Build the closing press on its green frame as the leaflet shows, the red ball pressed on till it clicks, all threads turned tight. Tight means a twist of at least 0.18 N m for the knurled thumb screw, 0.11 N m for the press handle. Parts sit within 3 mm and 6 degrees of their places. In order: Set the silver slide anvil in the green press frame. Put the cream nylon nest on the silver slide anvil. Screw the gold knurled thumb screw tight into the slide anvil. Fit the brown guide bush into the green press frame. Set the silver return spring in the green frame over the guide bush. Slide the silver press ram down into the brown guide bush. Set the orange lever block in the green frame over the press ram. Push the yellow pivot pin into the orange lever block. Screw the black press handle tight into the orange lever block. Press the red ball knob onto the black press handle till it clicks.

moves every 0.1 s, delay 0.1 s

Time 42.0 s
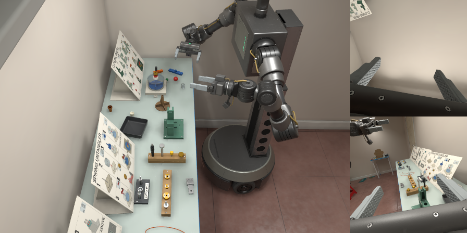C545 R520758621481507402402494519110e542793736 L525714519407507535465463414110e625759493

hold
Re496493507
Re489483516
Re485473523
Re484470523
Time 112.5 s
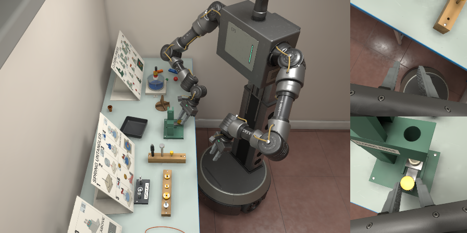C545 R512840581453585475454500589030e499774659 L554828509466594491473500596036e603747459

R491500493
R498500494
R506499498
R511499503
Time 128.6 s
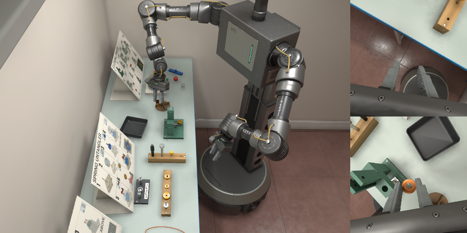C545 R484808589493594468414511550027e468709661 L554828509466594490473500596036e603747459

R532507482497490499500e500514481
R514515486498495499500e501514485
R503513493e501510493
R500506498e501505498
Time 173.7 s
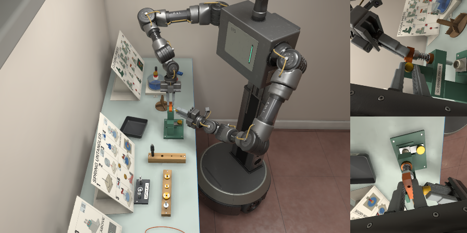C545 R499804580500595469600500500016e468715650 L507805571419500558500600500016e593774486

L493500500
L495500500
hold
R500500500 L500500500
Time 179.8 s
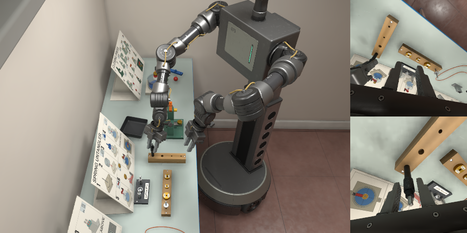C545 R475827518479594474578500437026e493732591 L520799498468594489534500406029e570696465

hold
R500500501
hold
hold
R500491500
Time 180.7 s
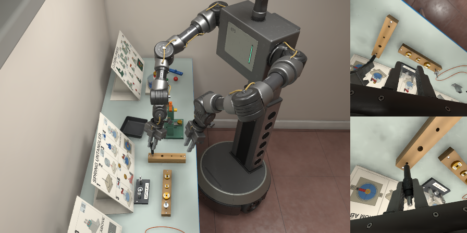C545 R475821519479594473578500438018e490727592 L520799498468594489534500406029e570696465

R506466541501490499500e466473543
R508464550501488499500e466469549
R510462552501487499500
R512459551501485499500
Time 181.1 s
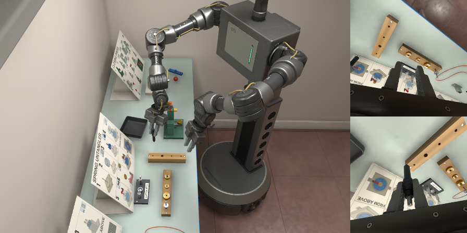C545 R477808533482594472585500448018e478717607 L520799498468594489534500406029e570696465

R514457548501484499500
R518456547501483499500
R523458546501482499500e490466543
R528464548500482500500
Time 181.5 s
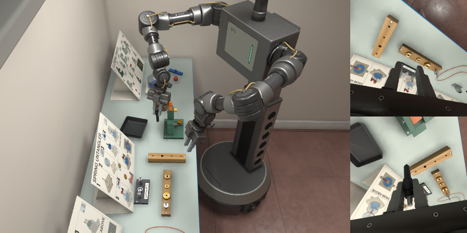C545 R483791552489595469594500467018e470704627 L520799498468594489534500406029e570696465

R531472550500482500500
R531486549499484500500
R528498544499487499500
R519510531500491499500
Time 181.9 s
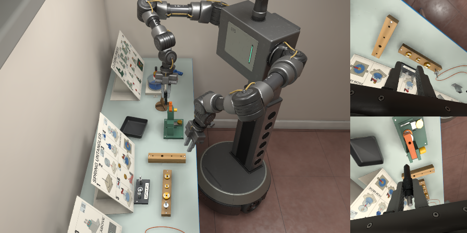C545 R494780571496594467599501490018e468696644 L520799498468594489534500406029e570696465

R509516515500495500500
R503513504
R501506501500499500500
R501500500
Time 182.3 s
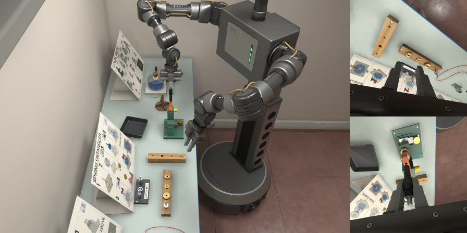C545 R499785579499594466600501499018e467701651 L520799498468594489534500406029e570696465

hold
hold
hold
R499501497503500500500
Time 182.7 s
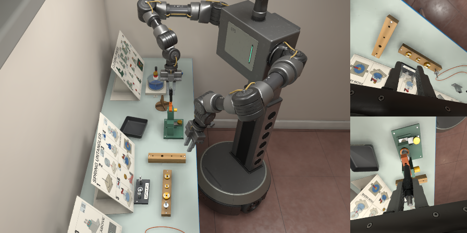C545 R499785580499594466600500499018e467701651 L520799498468594489534500406029e570696465

R499502495505500500500e500494484
R499503494506500500500e501492480
R499503494505500500500
hold
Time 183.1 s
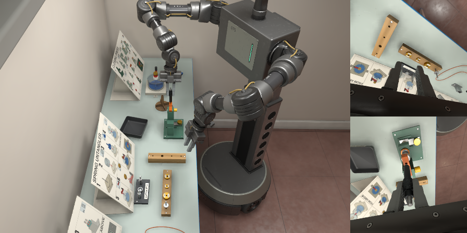C545 R499785578500596471600500499018e468699646 L519798498468594489534500406029e570696465

hold
hold
hold
hold
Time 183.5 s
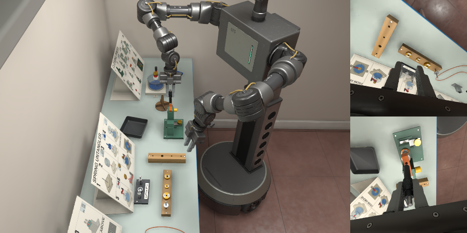C545 R499786577500596473600500499018e468698644 L520799498468594489534500406029e570696465

R500501499
R500503500
R500505500
R500505501500500499500
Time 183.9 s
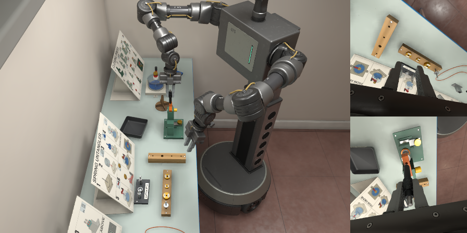C545 R499787577500596473600500499018e468699644 L520799498468594489534500406029e570696465

R500499500500500500500
hold
hold
hold
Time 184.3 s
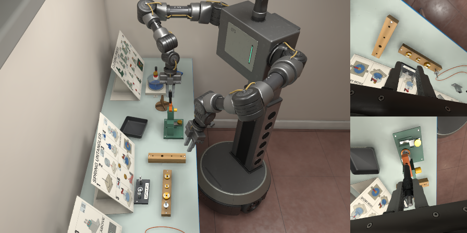C545 R499787577500596473600500499018e468699644 L520799498468594489534500406029e570697465

hold
hold
R501499500
R500497500
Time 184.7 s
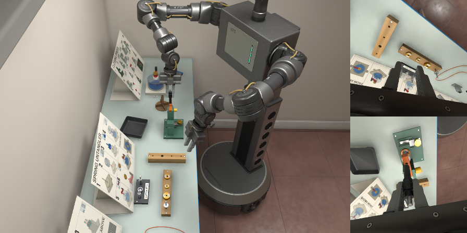C545 R499787577500596473600500499018e468699644 L520799498468594489534500406029e570696465

R500497500
hold
hold
hold
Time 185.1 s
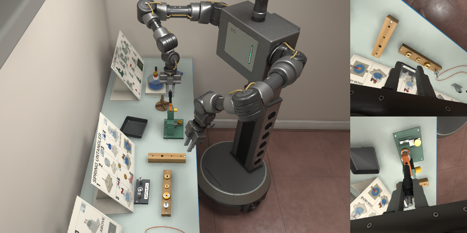C545 R499786577500596474600500499018e468698644 L520799498468594489534500406029e570696465

R500501500
R500503500500500499500
R501505500
R501505501
R500499500
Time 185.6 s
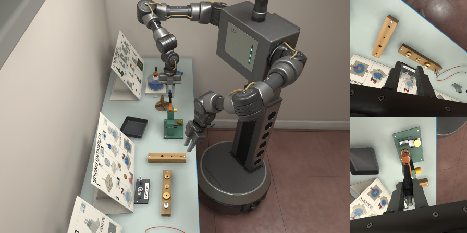C545 R499787577500596474600499499018e468699644 L520799498468594489534500406029e570696465

R500499500
hold
hold
hold
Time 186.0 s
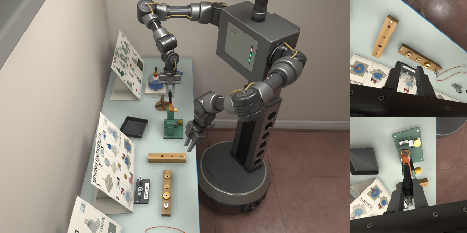C545 R499787577501596474600499499018e468699644 L520799498468594489534500406029e570697465

hold
R500499500
R500497500
hold
hold
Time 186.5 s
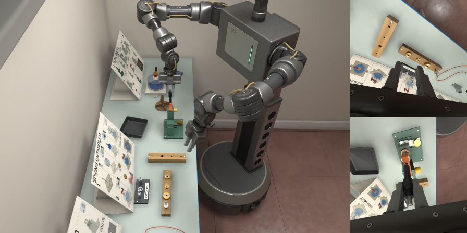C545 R499786577500596473600499499018e468699644 L520799498468594489534500406029e570696465

hold
hold
R500502500
R500504501
R500505501
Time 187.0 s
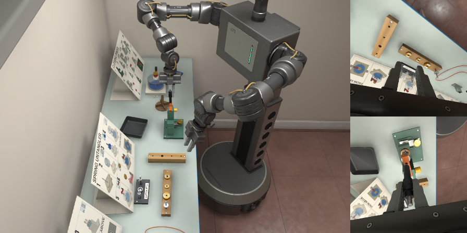C545 R499787577500596474600499499018e468699644 L520799498468594489534500406029e570696465

R500505501
R500499500
R500499500
hold
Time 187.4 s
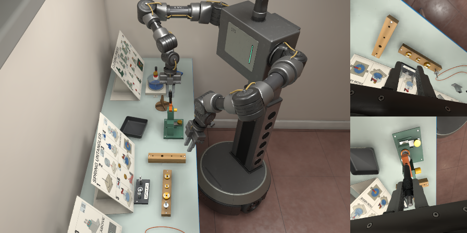C545 R499787578500596473600499499018e468700644 L520799498468594489534500406029e570696465

hold
hold
hold
R500497500
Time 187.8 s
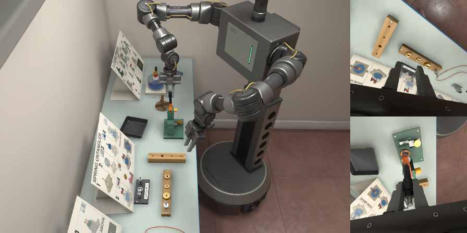C545 R499787578500596474600499499018e468700644 L520799498468594489534500406029e570696465

R500496499
hold
hold
hold
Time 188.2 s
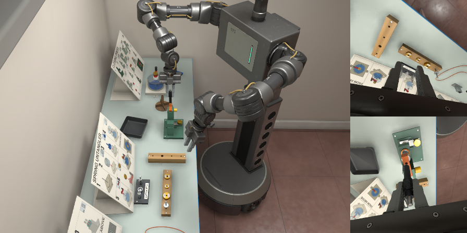C545 R499786577500596474600499499018e468699644 L520799498468594489534500406029e570696465

R501501500
R501503499
R501504499
R501504499
R500500500
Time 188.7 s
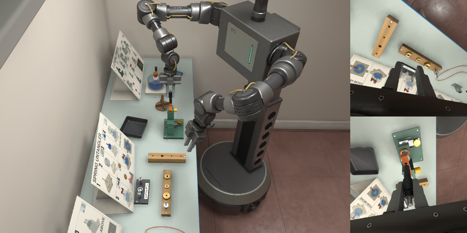C545 R499787577500596474600499499018e468700644 L520799498468594489534500406029e570696465

R500499500
R500500500
hold
hold
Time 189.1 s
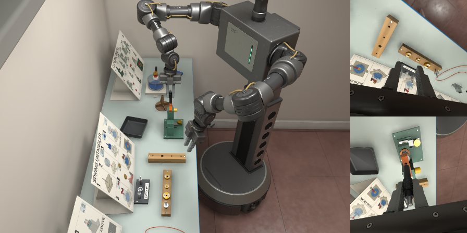C545 R499787577501596474600499499018e468700644 L520799498468594489534500406029e570697465

hold
R500499500
R500497501
hold
hold
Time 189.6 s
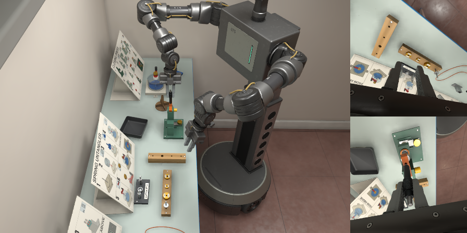C545 R499787577500596474600499499018e468699644 L520799498468594489534500406029e570696465

hold
R500499501498500501500
R501499503495500501500
R501499504494500501500
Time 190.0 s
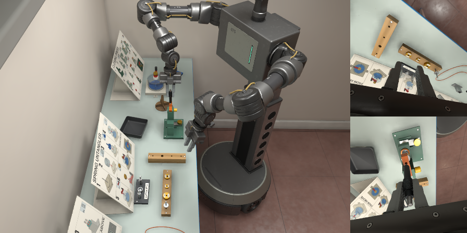C545 R499786577500596472600500499018e468699645 L520799498468594489534500406029e570696465

R501499505494500501500
hold
hold
hold
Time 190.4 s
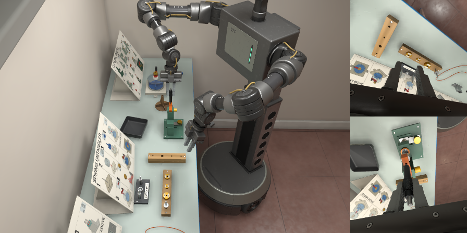C545 R499786579499594466600501499018e467701651 L520799499468594489534500406029e570696465

hold
hold
hold
hold
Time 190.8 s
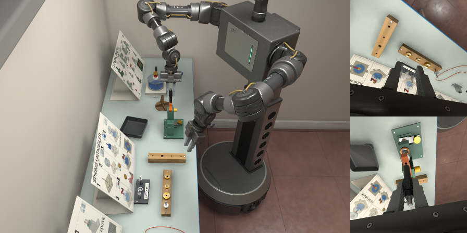C545 R499786579499594466600501499018e467702651 L520799498468594489534500406029e570696465

R499501500
R500503500
R500505500
R500505500
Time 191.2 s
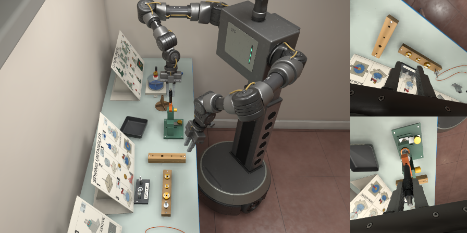C545 R499787579499594466600501499018e467702651 L520799498468594489534500406029e570696465

R500504500
R500504500
R500503500
hold
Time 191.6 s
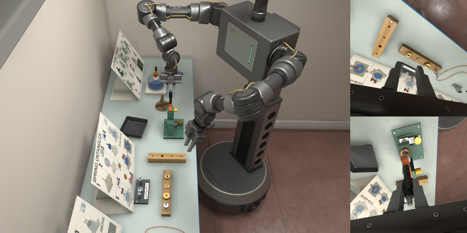C545 R499788579499594466600501499018e467704651 L520799498468594489534500406029e570696465

R500500500
hold
hold
R500500500500500500500
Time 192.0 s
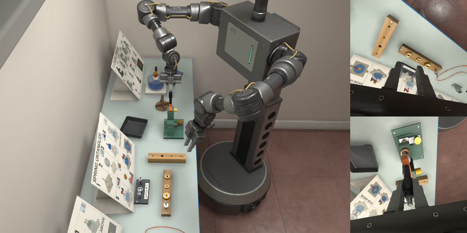C545 R499788579499594466600501499018e467704651 L520799498468594489534500406029e570696465

hold
hold
R500500500500506500500
R500500500500511500500
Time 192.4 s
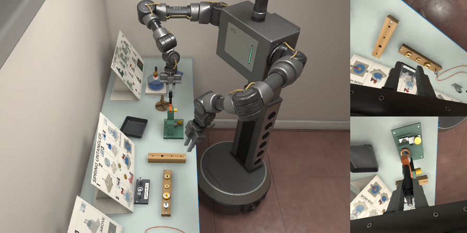C545 R499788579499594465600501499018e467704651 L520799498468594489534500406029e570696465

R500500500500515500500
R500500499500517500500
R499500500500519500500
R499500500500519500500
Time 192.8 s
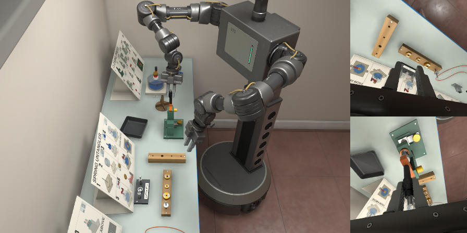C545 R499788579492594466597501477018e467703647 L520799498468594489534500406029e570696465

R499500500500517500500
R499500499500514500510
R500500499500508500500
hold
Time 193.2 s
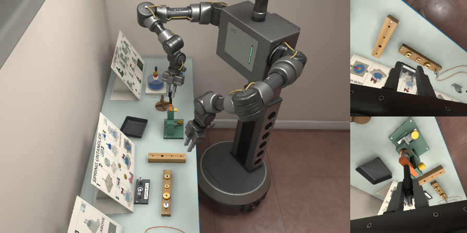C545 R498788579485594469590500457025e468702640 L520799498468594489534500406029e570696465

hold
R500500501501500500500
R500500502506500497500
R500501502512498495500
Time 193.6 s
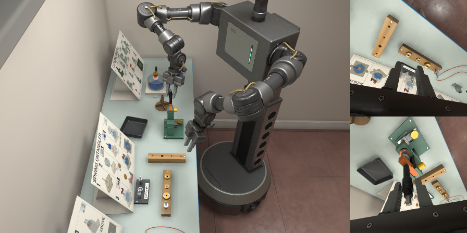C545 R498788579485594470590501456028e468701639 L520799498468594489534500406029e570696465

R501500501515488494500e503486486
R501500501516474494500
R501500502517460496500
R500500503516451498500
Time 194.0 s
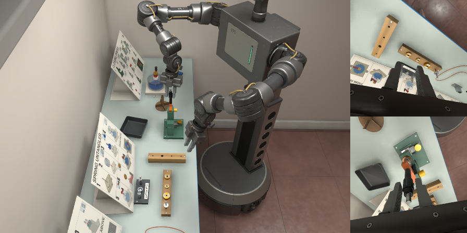C545 R499789579497599488598501478028e469697634 L520799498468594489534500406029e570697465

R500500502510446500500
R500500500505444501500e502492490
R500500500501445501500
R500499500500445500500
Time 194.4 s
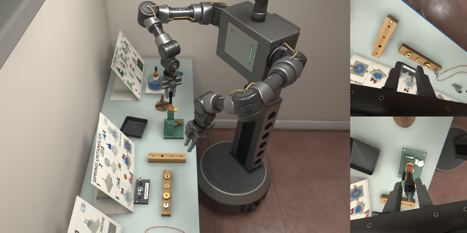C545 R499789580500600500587500549028e471694627 L520799498468594489534500406029e570697465

R500500501500444500500e500494500
R500500500500444500500
R500500500500444500500
R500500500500445500500e501495499
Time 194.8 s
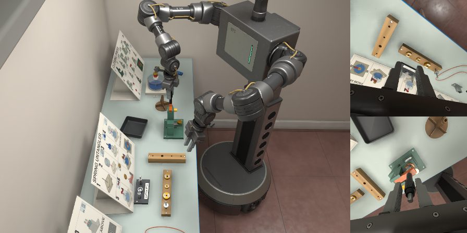C545 R499789580500600500529500596028e471692626 L520799498468594489534500406029e570696465

R500499500500445500500
R501499500500444500500
R500500500500444500500e500495500
R500500500500444500500
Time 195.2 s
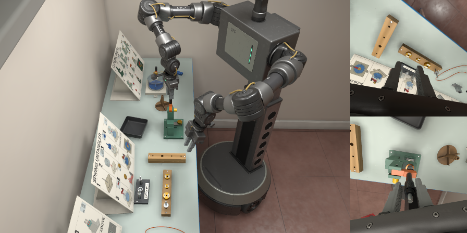C545 R499789580500600500454500589028e472690626 L520799498468594489534500406029e570696465

R500500500500445500500
R500500500500445500500e501494499
R500500500500445500500
R500500500500444500500
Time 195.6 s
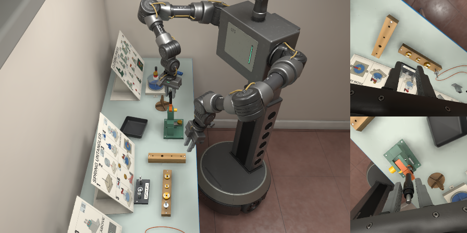C545 R498789580500600500406500534028e472689625 L520799498468594489534500406029e570696465

R501500500500444500500e500494500
R500500500500444499500
R500500500500445500500
R500500500500444500500e502494498
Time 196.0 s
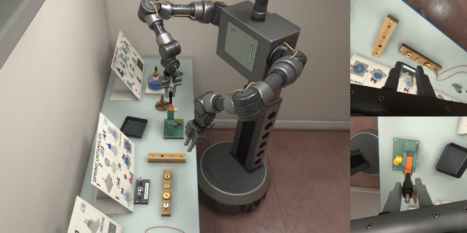C545 R499789580500600500409500459028e473686624 L520799498468594489534500406029e570696465

R500499500500445500500
R500499500500445500500
R500500500500445500500
R500500501500446500500e503494496
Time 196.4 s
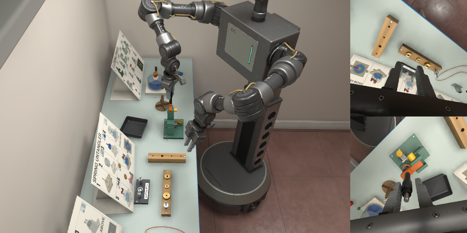C545 R499789580500600500463500407028e473685623 L520799498468594489534500406029e570697465

R500500501500453500500
R500499500500465500487
R501500500500491500500
R500500500500518500500
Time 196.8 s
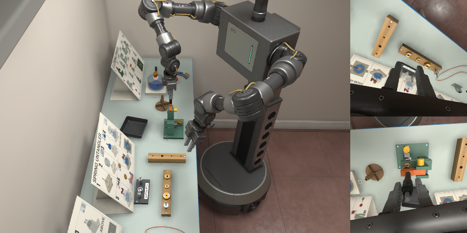C545 R498789580500600500519500402028e474683623 L520799498468594489534500406029e570696465

R500501501500539500500
R500500500500550500500e498505502
R500500500500555500500
R500500500500557500500e499504501
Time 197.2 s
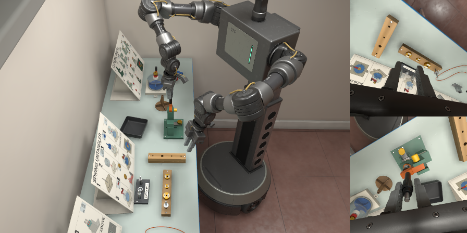C545 R498789580500600500466500406019e473684623 L520799498468594489534500406029e570696465

R500500499500556500500
R500500499499556500500
R500500499499557500495e498503504
R500500499499556500500
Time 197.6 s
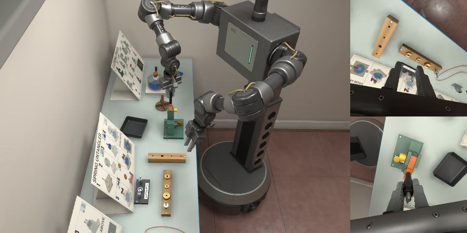C545 R499789580500600500410500457018e473686624 L520799498468594489534500406029e570696465

R500500498500556500500
R500500498500557501500
R499500498499557501500
R499500499499556501500e499504502
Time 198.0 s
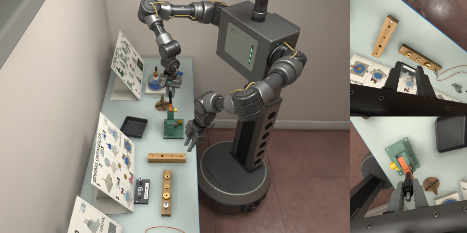C545 R499789580500600501406500533018e472688625 L520799498468594489534500406029e570696465

R499500499499555501500
R499500499500556501500
R499500499500557500500
R499500499499556500500e499504503
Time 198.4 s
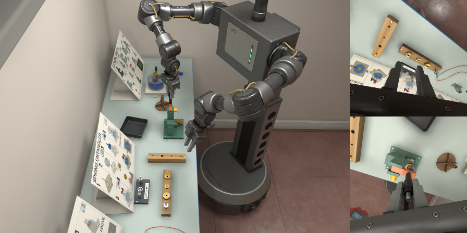C545 R499789580500600501455500589018e472690625 L520799498468594489534500406029e570696465

R499500499499556501500
R499500499500556501500
R499500499500557501500
R499500499500556501500e499503501
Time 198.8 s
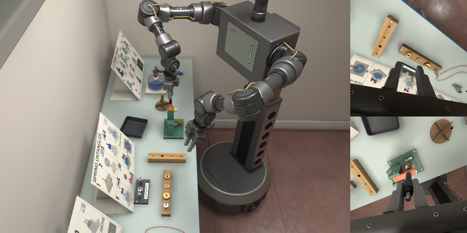C545 R499789580500600500531499595018e471692626 L520799498468594489534500406029e570697465

R499500500499556501500
R500500500499556500500
R500500499499556500500e500504501
R500500499499556500500
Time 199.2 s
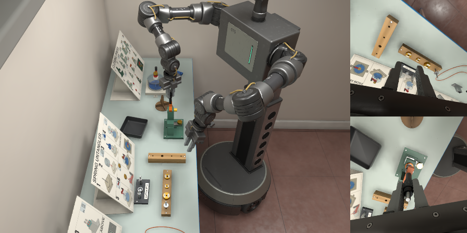C545 R499789580500600500588500547018e471694627 L520799498468594489534500406029e570697465

R500500499499556501500
R500500499500555501500
R499500499500548500500
R499500500499538500500e499500503
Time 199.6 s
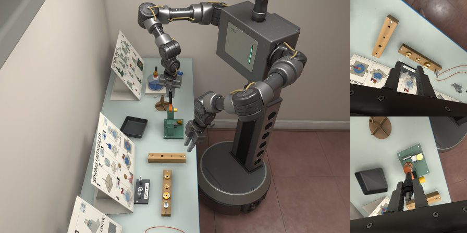C545 R499789580500600501596500473018e470696627 L520799498468594489534500406029e570697465

R499500500499522500500
hold
hold
R500500500500500501500
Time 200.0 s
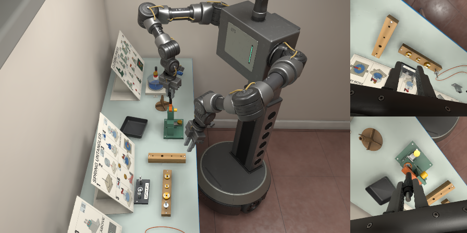C545 R499789580501600500586499449018e470696628 L520799498468594489534500406029e570696465

hold
hold
hold
R500500500500487500510
